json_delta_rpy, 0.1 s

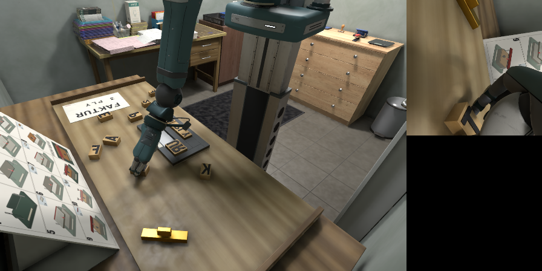R 658 27 30, 19 -32 -93, 87 49 0, 17, tips 15 23 124, 15 67 126, 6 44 74. Camera 894 470 534, -60 -51 -62, -67 74 4

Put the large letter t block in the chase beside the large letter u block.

{"arm": {"grip": 0.01}}
